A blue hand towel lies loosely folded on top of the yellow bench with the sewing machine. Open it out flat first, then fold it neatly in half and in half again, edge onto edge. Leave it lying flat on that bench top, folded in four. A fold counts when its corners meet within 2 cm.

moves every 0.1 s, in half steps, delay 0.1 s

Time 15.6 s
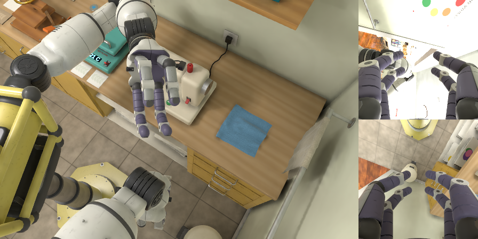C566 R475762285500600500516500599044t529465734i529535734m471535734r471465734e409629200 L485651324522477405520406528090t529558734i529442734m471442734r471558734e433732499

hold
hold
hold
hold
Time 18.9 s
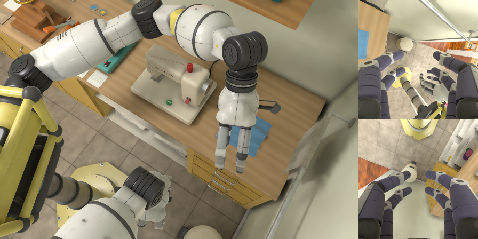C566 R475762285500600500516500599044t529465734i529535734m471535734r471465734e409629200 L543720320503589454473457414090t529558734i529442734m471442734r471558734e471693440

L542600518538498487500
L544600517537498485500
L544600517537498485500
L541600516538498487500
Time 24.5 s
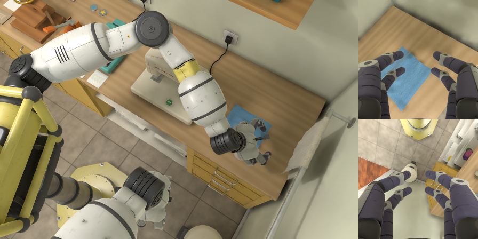C566 R475762285500600500516500599044t529465734i529535734m471535734r471465734e409629200 L588805357559577524512520403090t529558734i529442734m471442734r471558734e475692424

L507530517
L505522511
L502512504
L502504499
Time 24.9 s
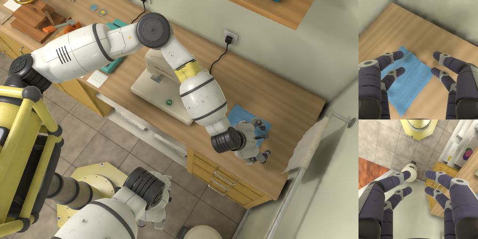C566 R475762285500600500516500599044t529465734i529535734m471535734r471465734e409629200 L589811359559577524512520403090t529558734i529442734m471442734r471558734e476695425

L500502500
L500504500
hold
L500504500
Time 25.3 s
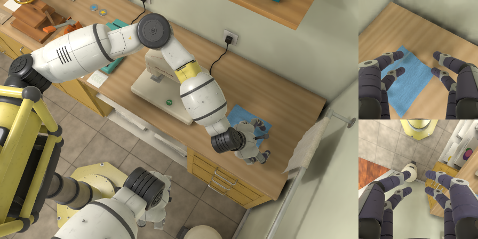C566 R475762285500600500516500599044t529465734i529535734m471535734r471465734e409629200 L589812359559577524512520403090t529558734i529442734m471442734r471558734e476696425

hold
L500504500
L500504500
L500504500
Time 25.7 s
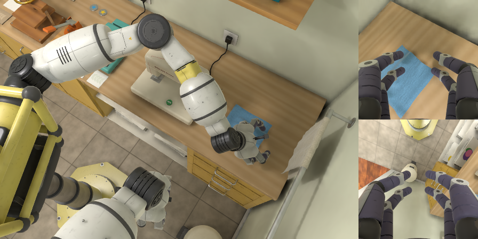C566 R475762285500600500516500599044t529465734i529535734m471535734r471465734e409629200 L589812359559577524512520403090t529558734i529442734m471442734r471558734e476696425

L500504500
hold
hold
hold
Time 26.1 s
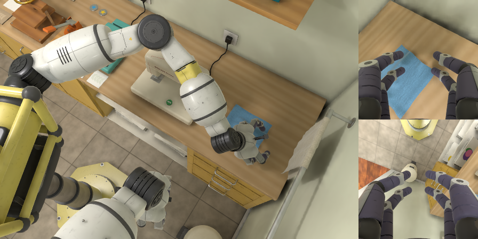C566 R475762285500600500516500599044t529465734i529535734m471535734r471465734e409629200 L589813359559577524512520403090t529558734i529442734m471442734r471558734e476696425

L500502500
L500504500e503516503
L500508500e502522510
L500510500e503528512
L500508500e503520507
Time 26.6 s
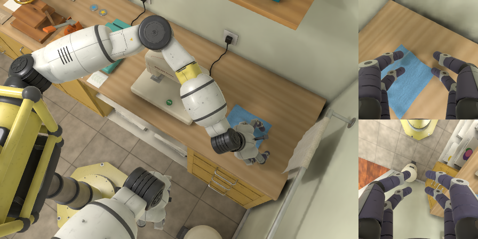C566 R475762285500600500516500599044t529465734i529535734m471535734r471465734e409629200 L589814359559577524512520403090t529558734i529442734m471442734r471558734e477700426

L500506500e502512504
L501508502
L500510500
L500508500
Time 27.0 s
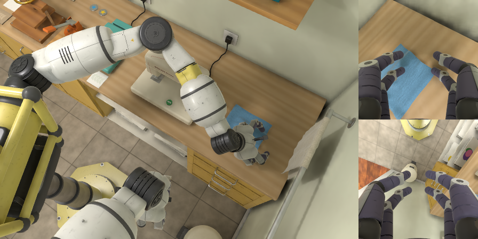C566 R475762285500600500516500599044t529465734i529535734m471535734r471465734e409629200 L589815359559577523512520403090t529558734i529442734m471442734r471557734e477702427

L500500500
Lr500501501
Lr500501501
hold
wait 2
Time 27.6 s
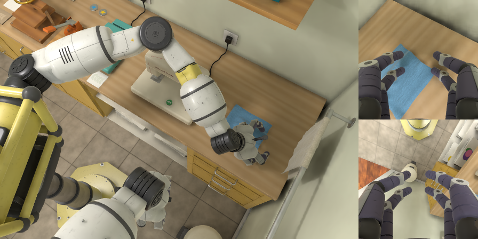C566 R475762285500600500516500599044t529465734i529535734m471535734r471465734e409629200 L589815359559577523512520403090t529558734i529442734m471442734r471557735e477702427

L501502502502500499500
Lr500501500
hold
Lr500501500
L501504497
L503502492
L505502487
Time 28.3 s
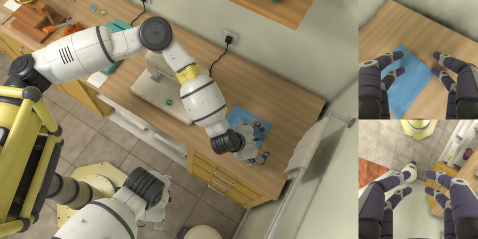C566 R474762285500600500516500599044t529465734i529535734m471535734r471465734e409629200 L589815359559577524512520403090t529558734i529442734m471442734r471557734e477702426

L508502482
L508502482r500503500
L508502482r500504501
L508502482
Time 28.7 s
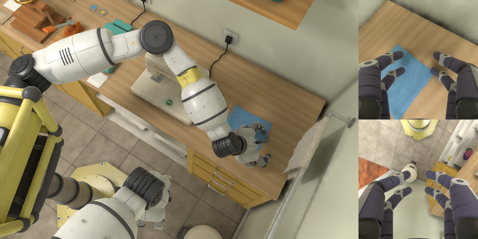C566 R475762285500600500516500599044t529465734i529535734m471535734r471465734e409629200 L591815355559577524512521403090t529558734i529442734m471442734r471556734e478703422

L505502476r500505501
L506502472
L505504470r500505501
L505504470r500505501
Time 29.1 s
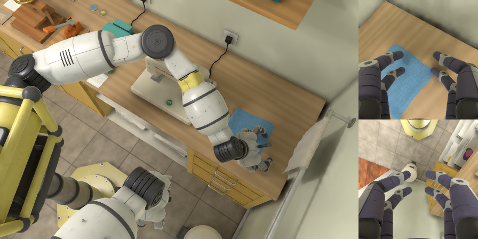C566 R475762285500600500516500599044t529465734i529535734m471535734r471465734e409629200 L592815350559577524512521403090t529558734i529442734m471442734r471557734e479704418

L506504472
L505504470
L504504468r500506500
L505504470
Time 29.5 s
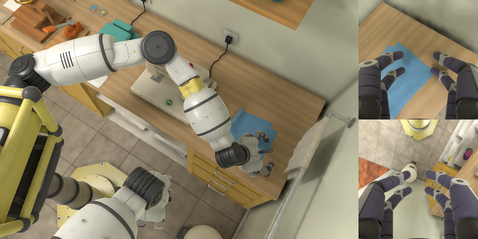C566 R474762285500600500516500599044t529465734i529535734m471535734r471465734e409629200 L593815344559577524512521403090t529558734i529442734m471442734r471556735e479705412

L505504470
L503502475r500506501
L503502486
Lr500506501
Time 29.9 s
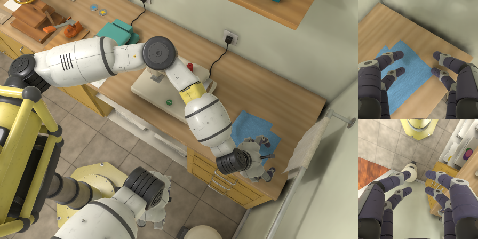C566 R475762285500600500516500599044t529465734i529535734m471535734r471465734e409629200 L594815340559577524512521403090t529558734i529442734m471442734r471558734e480706408

hold
Lr500505501
hold
L503506497497502499500r500504501
L510508494493506492500
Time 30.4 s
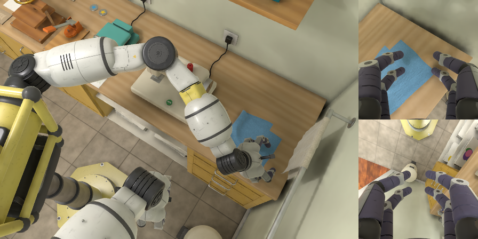C566 R474762285500600500516500599044t529465734i529535734m471535734r471465734e409629200 L594815340559577523512520403090t529558734i529442734m471442734r471559735e480706409

L520512490486512486500
L528514489480518482500
L533512485478518483500r500503500
L534510482480516482500
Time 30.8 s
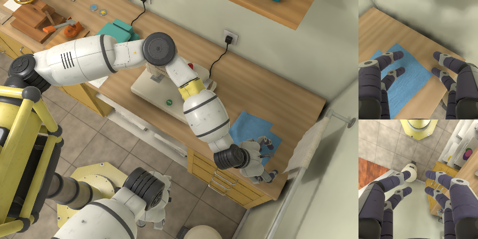C566 R474762285500600500516500599044t529465734i529535734m471535734r471465734e409629200 L599816337567573510505509400090t529558734i529442734m471442734r471560735e479709418

L533504476485512480500r500501500
L532500474494508479500
L531500470498504479500r500497500
L533502469499502481500
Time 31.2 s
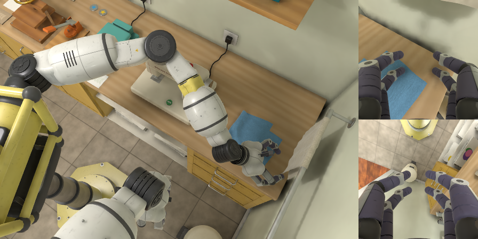C566 R475762285500600500516500599044t529465734i529535734m471535734r471465734e409629200 L607817330577563499498500400090t529558734i529442734m471442734r471561735e480715419

L532504472500500483500
L526504479500500485500
L518502482499500487500
hold
